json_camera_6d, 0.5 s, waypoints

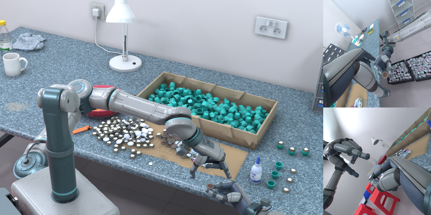R 155 262 1555, -99 -11 -3, 4 -60 80, 0, tips 21 39 122, 21 54 121, 6 30 92, -9 26 81, -17 28 72. L 154 212 1521, 0 84 54, -100 -2 4, 63, tips 15 9 122, 16 -103 119, 6 -36 87, -8 -31 78, -18 -32 70. Camera 1186, 2 -84 -53
{"right": {"position": [0.155, 0.262, 1.555], "rotation": [0.103, -0.795, -0.598, 0.039, -0.597, 0.801], "gripper": 0.000, "thumb": [0.021, 0.039, 0.122], "index": [0.021, 0.054, 0.121], "middle": [0.006, 0.030, 0.092], "ring": [-0.009, 0.026, 0.081], "little": [-0.017, 0.028, 0.072]}, "left": {"position": [0.154, 0.212, 1.521], "rotation": [-0.045, 0.539, -0.841, -0.999, -0.022, 0.039], "gripper": 0.063, "thumb": [0.015, 0.009, 0.122], "index": [0.016, -0.103, 0.119], "middle": [0.006, -0.036, 0.087], "ring": [-0.008, -0.031, 0.078], "little": [-0.018, -0.032, 0.070]}}

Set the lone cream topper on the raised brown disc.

{"right": {"position": [0.155, 0.262, 1.555], "rotation": [0.103, -0.795, -0.598, 0.039, -0.597, 0.801], "gripper": 0.000, "thumb": [0.021, 0.039, 0.122], "index": [0.021, 0.054, 0.120], "middle": [0.006, 0.030, 0.091], "ring": [-0.009, 0.026, 0.080], "little": [-0.016, 0.028, 0.072]}, "left": {"position": [0.129, 0.190, 1.553], "rotation": [0.061, 0.540, -0.839, -0.998, 0.035, -0.050], "gripper": 0.044, "thumb": [0.015, -0.005, 0.120], "index": [0.015, -0.090, 0.121], "middle": [0.006, -0.036, 0.086], "ring": [-0.008, -0.031, 0.078], "little": [-0.018, -0.033, 0.070]}}
